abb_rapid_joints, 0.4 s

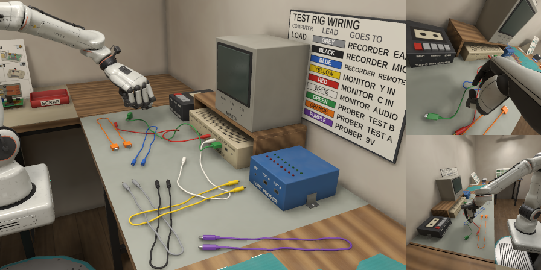R joints -32 -4 117 -64 72 84, 540 146 73, 12 6 -99, 65 -76 3, 3, tips 25 49 155, 25 85 157, 9 62 105, -14 57 94, -31 55 85. Torso joints 355. Base. Camera 223 -1093 519, 39 83 -40, 90 -43 0
MoveAbsJ [-32.1,-3.6,116.9,-63.8,72.0,83.9], vmax, fine, tool0;
g_MoveTo 3.3;
Set_thumb [24.7,48.7,154.9];
Set_index [25.3,84.9,156.9];
Set_middle [9.1,61.6,105.3];
Set_ring [-13.9,57.2,93.5];
Set_little [-30.5,55.3,84.5];
Set_torso [355.0];
Set_base [0.0,0.0,0.0];

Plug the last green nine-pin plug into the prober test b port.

MoveAbsJ [-40.7,-3.0,119.2,-62.1,70.3,81.9], vmax, fine, tool0;
g_MoveTo 3.2;
Set_thumb [24.4,48.2,154.9];
Set_index [25.7,84.8,156.2];
Set_middle [8.8,61.8,105.1];
Set_ring [-13.9,58.0,93.1];
Set_little [-29.6,55.8,83.9];
Set_base [0.1,0.0,0.0];
